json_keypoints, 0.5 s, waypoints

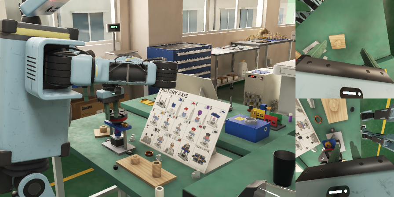R 302 -69 197, 1 0 -100, -100 -2 -1, 32. L 385 266 202, 0 0 -100, 71 70 0, 106. Base. Camera -389 -1135 643, 62 73 -28, 76 -65 -2
{"right": {"points": [301.4, -69.4, 317.3, 328.1, -68.8, 197.4, 276.2, -70.1, 197.1]}, "left": {"points": [385.3, 266.1, 321.6, 430.3, 310.2, 201.6, 340.6, 221.6, 201.6]}, "base": [0.0, 0.0, 0.000]}

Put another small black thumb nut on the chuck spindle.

{"right": {"points": [265.0, -135.4, 275.5, 280.2, -113.8, 155.6, 250.9, -156.5, 155.4]}, "left": {"points": [385.1, 265.8, 321.5, 430.3, 309.9, 201.5, 340.5, 221.4, 201.4]}, "base": [0.1, 0.1, 0.000]}
